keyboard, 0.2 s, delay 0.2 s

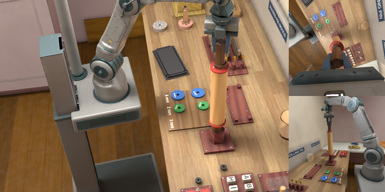R 184 1023 1253, 0 100 0, 97 0 -25, 31. Base. Camera 1520, -5 70 71, 100 8 0

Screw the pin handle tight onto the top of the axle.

> x31
